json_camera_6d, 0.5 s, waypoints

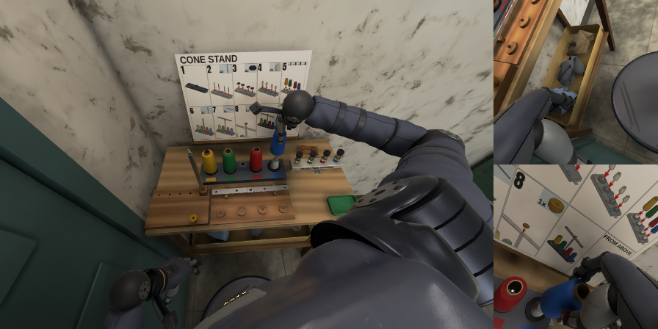R 118 -101 663, 0 62 78, 10 -78 62, 38, tips 15 20 124, 24 74 125, 6 73 125, -10 43 56, -22 42 51. L -199 376 574, -14 78 61, -58 43 -69, 96, tips 15 12 123, 21 -106 124, 4 -106 125, -13 -107 122, -28 -104 102. Base. Head -33 52. Camera 662, 0 -61 -79
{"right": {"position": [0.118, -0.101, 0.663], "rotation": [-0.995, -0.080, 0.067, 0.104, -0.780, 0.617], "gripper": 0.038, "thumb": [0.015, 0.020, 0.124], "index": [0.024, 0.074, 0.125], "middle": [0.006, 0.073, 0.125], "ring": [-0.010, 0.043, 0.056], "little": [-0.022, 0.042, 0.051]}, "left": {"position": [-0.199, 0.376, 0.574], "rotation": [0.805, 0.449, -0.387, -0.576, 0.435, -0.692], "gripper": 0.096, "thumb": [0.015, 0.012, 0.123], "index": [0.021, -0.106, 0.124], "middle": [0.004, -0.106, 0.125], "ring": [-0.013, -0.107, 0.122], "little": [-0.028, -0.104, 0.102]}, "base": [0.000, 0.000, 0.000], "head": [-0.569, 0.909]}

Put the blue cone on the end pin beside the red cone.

{"right": {"position": [0.118, -0.062, 0.712], "rotation": [-0.996, -0.074, 0.058, 0.094, -0.785, 0.612], "gripper": 0.024, "thumb": [0.016, 0.037, 0.120], "index": [0.023, 0.064, 0.123], "middle": [0.006, 0.066, 0.123], "ring": [-0.010, 0.044, 0.056], "little": [-0.021, 0.041, 0.052]}, "left": {"position": [-0.199, 0.375, 0.574], "rotation": [0.810, 0.444, -0.382, -0.570, 0.443, -0.692], "gripper": 0.096, "thumb": [0.015, 0.012, 0.123], "index": [0.021, -0.106, 0.124], "middle": [0.004, -0.106, 0.125], "ring": [-0.013, -0.107, 0.122], "little": [-0.028, -0.104, 0.102]}, "base": [0.000, 0.000, 0.000], "head": [-0.566, 0.910]}
